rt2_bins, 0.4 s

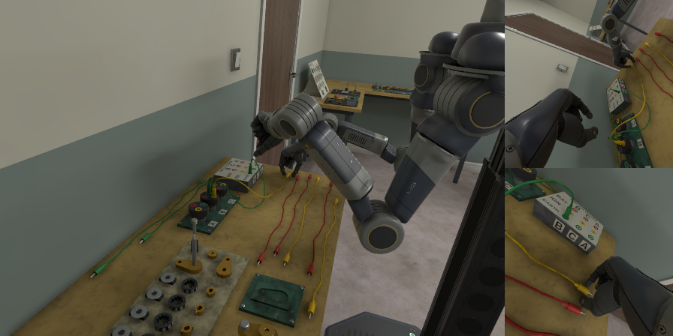R 491 -225 815, 1 0 -100, 100 -1 1, 9, tips 15 29 124, 15 64 125, 6 44 75, -10 41 66, -21 39 59. L 505 142 1035, 57 -18 -80, -15 94 -32, 7, tips 15 -31 124, 16 -63 125, 6 -43 74, -10 -40 66, -22 -39 60. Base. Camera 268 914 1333, 28 -87 -40, -94 -33 6

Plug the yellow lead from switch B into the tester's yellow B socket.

0 128 128 127 128 128 128 238 128 130 128 128 126 128 128 128 128 128 128 128 128 128 128 128 128 128 128 128 128 235 128 128 128 128 128 128 128 128 128 128 128 128 128 128 128 128 128 128
